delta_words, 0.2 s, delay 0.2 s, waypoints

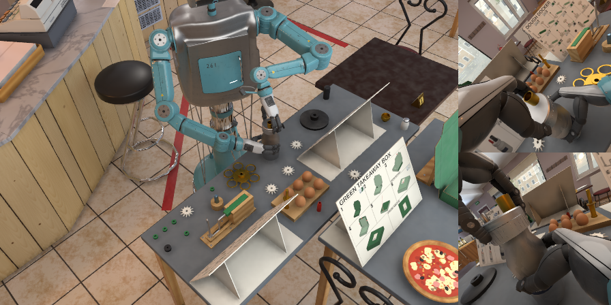R 81 1400 1349, 73 34 59, 63 -1 -77, 72, tips 15 4 125, 21 91 126, 4 91 125. L 80 1299 1348, 0 100 -1, -49 0 87, 63, tips 15 -8 125, 21 -86 126, 4 -86 125. Base. Camera 1486, -5 73 68, 100 7 0

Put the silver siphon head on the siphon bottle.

R right 0 tipaway 0 close 15t502533497i499477499m500487499 L down 1 away 1 cw 26 close 15t500479498i499514499m501509499 B500500500
